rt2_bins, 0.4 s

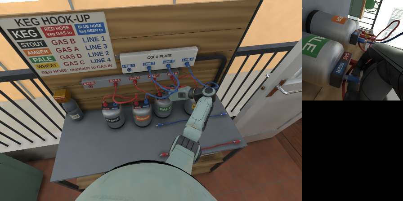R 731 -169 224, 87 29 -41, -30 95 5, 5, tips 21 38 129, 24 70 129, 8 54 76, -14 51 67. Base. Camera 105 -7 904, 63 -5 -78, -9 -100 0

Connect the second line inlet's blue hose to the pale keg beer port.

0 128 128 124 128 126 128 255 129 136 123 129 120 124 128 128 128 128 128 128 128 128 128
